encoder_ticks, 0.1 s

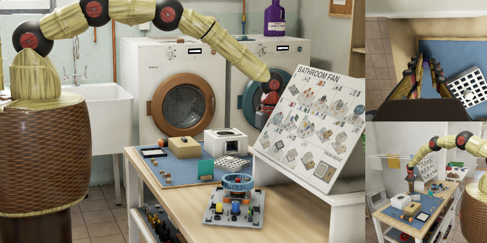R joints 35 64 19 45 0 51 74, 677 -446 43, 0 0 -100, -95 32 0, 14. Torso joints 396. Base. Camera -640 -1631 616, 60 76 -24, 78 -62 0
2443,2776,2268,2562,2049,2628,2889,14,396,0,0,2048

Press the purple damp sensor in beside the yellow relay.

2443,2776,2268,2562,2049,2628,2889,7,396,0,0,2048
